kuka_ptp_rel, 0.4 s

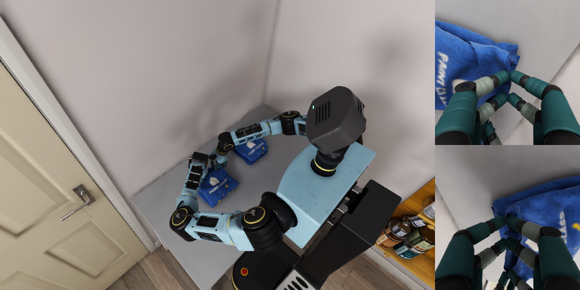R joints 61 16 -85 75 54 -68 -109, 532 -18 104, 23 10 -97, -96 15 -22, 0, tips 18 -10 129, 19 5 128, -19 5 128, -19 -5 128. L joints 53 29 -74 85 49 -71 -105, 539 103 108, 26 -8 -96, 91 36 22, 0, tips 19 10 129, 19 -5 128, -19 -7 129, -19 7 129. Torso joints 827. Base. Camera -25 480 1146, 48 -44 -76, -69 -72 -2

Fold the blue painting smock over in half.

R: PTP_REL {A1 -1.12, A2 -2.61, A3 -0.17, A4 -6.04, A5 -0.80, A6 3.07, A7 -1.04}
L: PTP_REL {A1 -0.68, A2 -3.12, A3 -0.48, A4 -6.20, A5 -2.06, A6 2.75, A7 1.04}
